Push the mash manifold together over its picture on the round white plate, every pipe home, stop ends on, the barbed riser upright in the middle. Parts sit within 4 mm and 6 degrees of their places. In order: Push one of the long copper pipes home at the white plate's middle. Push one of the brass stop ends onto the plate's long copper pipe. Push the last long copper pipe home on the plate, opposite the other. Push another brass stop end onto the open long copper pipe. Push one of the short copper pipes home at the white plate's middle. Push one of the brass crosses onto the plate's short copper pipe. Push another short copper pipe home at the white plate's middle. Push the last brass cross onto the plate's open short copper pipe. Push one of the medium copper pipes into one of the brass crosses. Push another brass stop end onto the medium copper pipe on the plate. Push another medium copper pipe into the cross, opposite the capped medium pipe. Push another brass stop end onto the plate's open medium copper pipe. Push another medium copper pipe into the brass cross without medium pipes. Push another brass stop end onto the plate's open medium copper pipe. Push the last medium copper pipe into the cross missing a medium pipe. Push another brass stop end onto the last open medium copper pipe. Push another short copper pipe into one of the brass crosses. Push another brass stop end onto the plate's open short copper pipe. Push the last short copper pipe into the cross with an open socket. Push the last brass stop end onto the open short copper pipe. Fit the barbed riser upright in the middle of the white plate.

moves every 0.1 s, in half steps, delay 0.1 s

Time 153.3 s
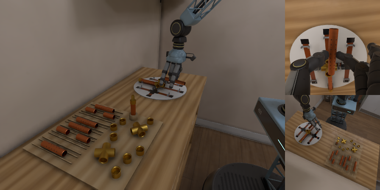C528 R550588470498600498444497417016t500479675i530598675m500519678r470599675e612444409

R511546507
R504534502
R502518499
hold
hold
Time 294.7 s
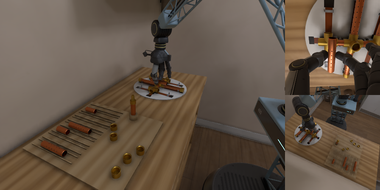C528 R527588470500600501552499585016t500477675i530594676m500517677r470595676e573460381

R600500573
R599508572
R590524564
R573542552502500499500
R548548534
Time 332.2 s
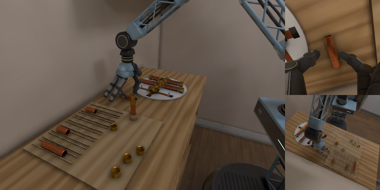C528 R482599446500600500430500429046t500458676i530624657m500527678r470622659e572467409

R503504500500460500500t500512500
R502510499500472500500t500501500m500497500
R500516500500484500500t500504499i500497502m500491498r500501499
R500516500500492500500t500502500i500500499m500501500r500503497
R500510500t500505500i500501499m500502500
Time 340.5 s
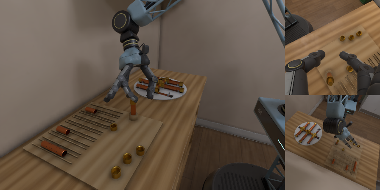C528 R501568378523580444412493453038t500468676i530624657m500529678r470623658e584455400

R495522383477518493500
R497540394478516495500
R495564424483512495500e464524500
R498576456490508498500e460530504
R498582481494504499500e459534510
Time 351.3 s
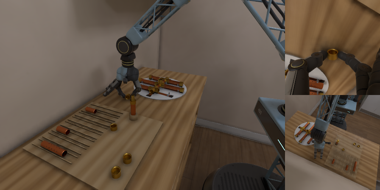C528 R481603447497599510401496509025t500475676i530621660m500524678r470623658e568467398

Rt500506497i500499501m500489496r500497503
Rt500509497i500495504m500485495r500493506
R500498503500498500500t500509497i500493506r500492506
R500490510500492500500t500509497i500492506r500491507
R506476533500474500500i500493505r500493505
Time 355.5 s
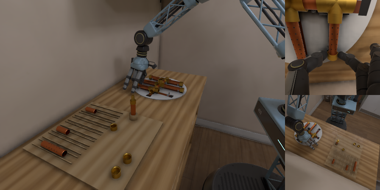C528 R495601481489599501449496414026t500474676i530604673m500524678r470602674e586468432

Rt500496500i500504498m500503500r500503498
Rt500498500i500507496m500502500r500505497
R500492500t500495500i500510494m500504500r500508495
R496482495500498500500t500493500i500512492m500507500r500515490
R486466476500492500500t500490500i500512491m500510500r500510493
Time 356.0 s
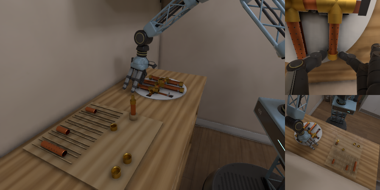C528 R495600481489599501449496414033t500471676i530608670m500527678r470607671e586468432

R474456452500484500500t500488500i500508494m500512500r500513490
R461462423500472497500t500488500m500512500
R452478405500464497500t500487500i500505496m500512500r500509492
R444492396500462497500t500487500i500505496m500512500
R442496393500462497500t500487500i500505496m500512500r500504496
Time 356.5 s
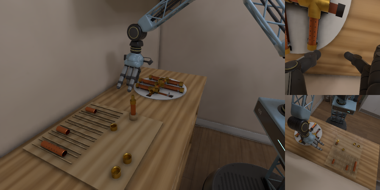C528 R484592462491600499472496404069t500453676i530617664m500546678r470621661e584465425

R443498392500460497500t500487500i500505496m500512500r500505496
R443500392499460498500t500487500i500505496m500512500
R445498393499460498500t500487500i500505495m500512500
R443498392500460497500t500488500m500511500r500501499
R442498393500460497500i500504496
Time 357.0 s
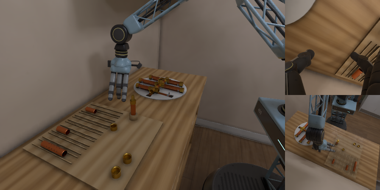C528 R470592434494600496507497400105t500435676i530621661m500563678r470625657e575469419

R443498392502462499500i500503497
R443498394502462499500i500503497
R443498392502462499500
R443498392502460499500i500503497
R445498393502460499500i500503497
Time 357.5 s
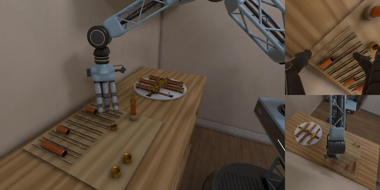C528 R456591409497600496538498408113t500431676i530619662m500567678r470625657e566475412

R443498392500462500500i500503497
R445500393502462499500i500503497
R445498393502460499500
R443496392503460500500
R445500393501462502500
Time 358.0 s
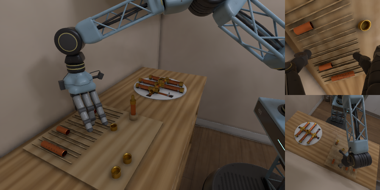C528 R440591378500600497571498430113t500431676i530616665m500567678r470625657e550488398

R443502392503462500500
R447510396503462500500i500506495
R451518404503466500500
R463514429501474502500
R475506453501484502500i500505496
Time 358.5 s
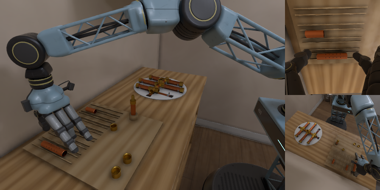C528 R428593354501600499588498453113t500431676i530618663m500567678r470625657e539503384

R488500479498492501500i500505496
Ri500505496
Ri500504496
hold
hold
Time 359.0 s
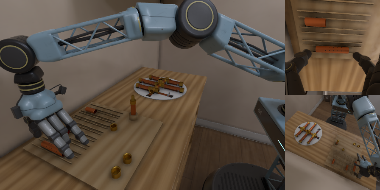C528 R426593350501600499591499458113t500431676i530623658m500567678r470625657e536508379

hold
R500504500
R500512500501500502500
R500524500
R500532500
R500532500
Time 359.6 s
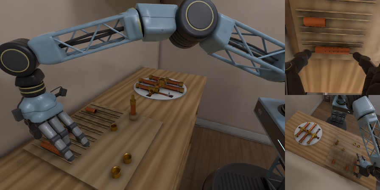C528 R426597350500600500591499458113t500431676i530624657m500567678r470625657e536509379

R500526500t500502500m500499500
Rt500505500m500496500
R500504500502500499500
Rm500496500
R502502499t500502500m500495500
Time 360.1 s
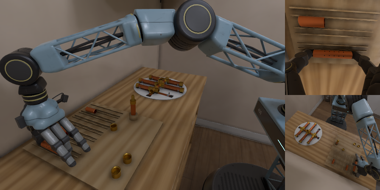C528 R426601350501600500591499458107t500434676i530624657m500564678r470625657e535510379

Rt500502500
Rt500502500m500495500
Rt500501500m500497500
Rt500507500i500496504m500488500r500496503
Rt500513500i500493506m500479499r500493506
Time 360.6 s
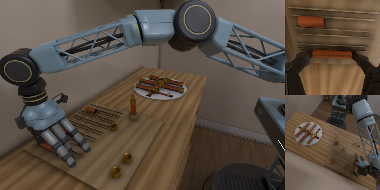C528 R426601350501600500591499458102t500435676i530624657m500561678r470625657e535510379

R500498500t500515500i500493506m500476499r500493506
R503490500t500517500i500492506m500475498r500492506
R510478502t500518500i500492506m500475498r500492506
R536462507500502500500i500492506r500492506
R563452511500504500500i500492505r500492505
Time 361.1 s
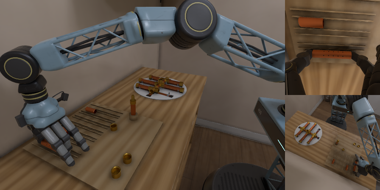C528 R427599350501600500591499458099t500436676i530613666m500559678r470613666e536509379

R585462516498506501500i500492505r500492505
R595482516i500492505r500492505
R605496518499504498500i500492505r500492504
R615496518500506497500
R622498520500506497500
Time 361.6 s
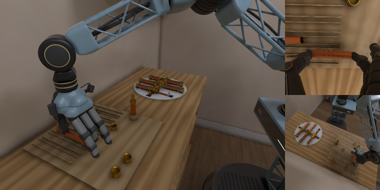C528 R454593355500600500588500453099t500436676i530601674m500559678r470600674e555479390

R626500522499506498500r500495502
R621508523499506498500
R617520521500506497500
R598526516500504497500
R571518512500504497500
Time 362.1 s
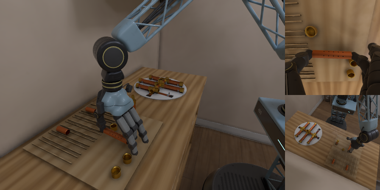C528 R482596360500600500586500449099t500437676i530600675m500559678r470595676e571464394

R540506509
hold
hold
hold
hold
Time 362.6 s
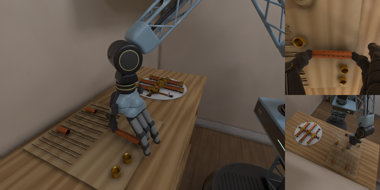C528 R489597361501600500585500448099t500437676i530600675m500559678r470595676e576459395

R500504500
R500508500
R500516500e493504495
R500518500497500500500e492506496
R500516500e492506499
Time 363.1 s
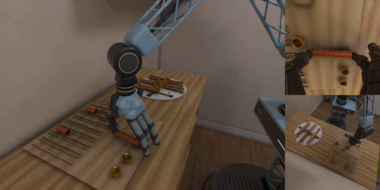C528 R489599361501600500586499448099t500437676i530600675m500559678r470595676e575460394

R500510500t500513500m500481499e494504502
R500504500t500504500m500493500
R500502500t500499500m500501500
hold
Rt500499500
Rt500499500m500500501
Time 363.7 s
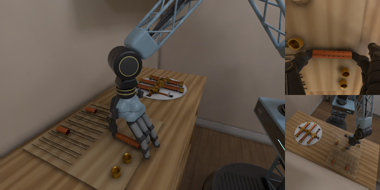C528 R489601361501600499585499448102t500435676i530600675m500561678r470595676e574461394

Rt500496501m500502500
Rm500502500
Rt500496501m500502500
R500498500t500497501m500501500
R500492500t500497501
R500482500500504500500t500498500i500502499r500502499
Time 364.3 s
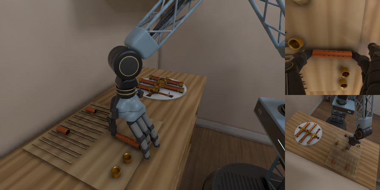C528 R489601361501600499585499448110t500431677i530600675m500564678r470595676e574461394

R500474500500510500500t500497500i500513492m500504500r500515492
R500478500500528500500t500496499i500514491m500506500r500517491
R500488500499544498500t500492499i500522484m500498500r500526482
R500494500500552500500t500496499m500492500
R500498503500552500500t500502500i500511491m500489500r500512490
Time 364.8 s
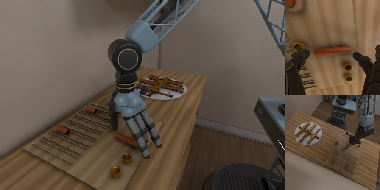C528 R489596361500600499568499426116t500424676i530621660m500564678r470620661e577458391

R500500500500548500500t500507500m500489500r500505496
R498500501500546500500t500510500m500489500
R498498501500546500500t500511500m500488500
R498498501500548500500t500511500m500488500
R498500501500548500500t500510500m500488500
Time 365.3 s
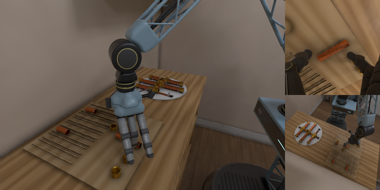C528 R489596361500600499534499406091t500434676i530624657m500548678r470625656e578457387

R498500501500548500500t500510500m500488500
R498500501500548500500t500510500m500488500
R498500501500548500500t500510500m500488500
R498500501500548500500t500509500m500494500
R498498501502550499500t500510500m500494500
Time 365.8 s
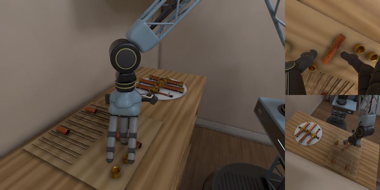C528 R488596361499600499491499400060t500448676i530624657m500531678r470625657e578456382

R500500500499548498500t500511500m500496500
R498502501500546500500t500512500
R500506503500538500500t500512500
R499510498500528500500t500512499
R500518500500516500500t500502499m500497499
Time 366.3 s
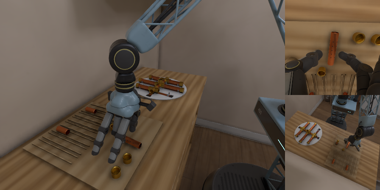C528 R488597361500600499453499412040t500462677i530624657m500526678r470625657e578456378

R500520500t500505498i500498501m500491497r500497503
R500518500500502500500t500503500i500500499m500500499r500500501
R500512500t500505500i500501499m500502501
Rr500501499
Rt500501500m500499500
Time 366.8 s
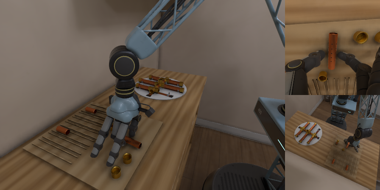C528 R488601361500600499448499415032t500469676i530621660m500525678r470624658e576457377

R500500500t500506498i500500499m500490497r500498502
Rt500502500i500503497m500501500r500502498
Ri500504496
R501502502i500505496
R503504500i500504496m500499501r500502498
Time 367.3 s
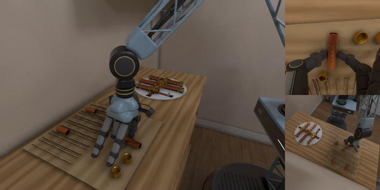C528 R488601361500600499448499415029t500472675i530621660m500524678r470623659e576457377

Rt500503500m500496500
Rt500503501m500495500
Rm500495500
Rt500504500m500495500
Rt500505500m500495500
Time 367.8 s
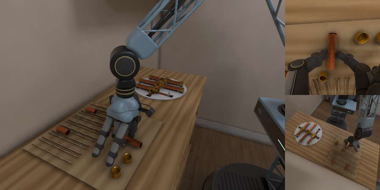C528 R488601362500600500448500415021t500474676i530624657m500519678r470622660e576457377

Rt500505500m500495500
Rt500501500m500499500
Rt500504498i500498502m500494497r500502498
Rt500507497i500494505m500489495r500498502
Rt500510496i500493506m500486494r500494505
R499496498i500492506r500492507
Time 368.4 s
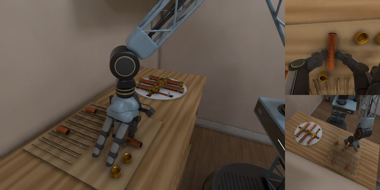C528 R488601362500600500448500415017t500475676i530623658m500516677r470621660e576457376

R499484498i500492506r500491506
R500458500500500500500i500492506r500493505
R501432502i500492505r500493505
R500414500i500492505r500492505
R500408500i500492505r500495503
